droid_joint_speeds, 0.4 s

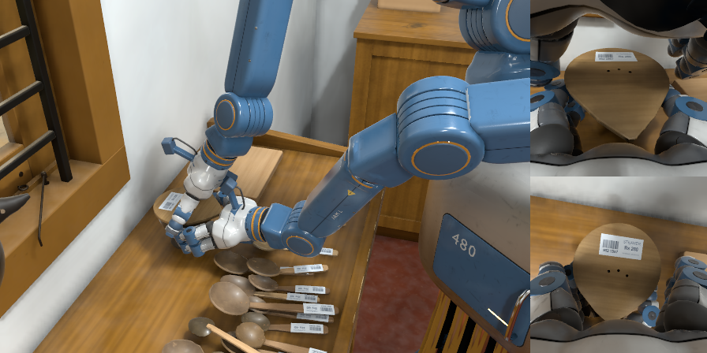R joints 19 49 -8 110 53 -28 47, 484 -396 875, 35 -37 -86, -65 -76 6, 115, tips 0 -77 113, 15 76 115, -15 76 115. L joints -35 107 6 61 -16 -48 82, 472 -381 838, 57 -79 -23, -79 -60 13, 85, tips 0 55 116, 15 -56 117, -15 -50 117. Torso joints 267. Camera 731 377 1448, -39 -74 -55, -89 46 -1

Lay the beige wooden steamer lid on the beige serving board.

[0.00, 0.00, 0.00, 0.00, -0.01, 0.00, 0.00, 0.00, 0.000, 0.000, 0.000, 0.000, 0.000, 0.000, 0.000, 0.000, 0.000, 0.00, 0.01, 0.00, -0.01, 0.00, 0.00, 0.00, 0.39, 0.000, -0.003, 0.002, 0.000, 0.005, 0.000, 0.000, 0.005, 0.000, 0.000]
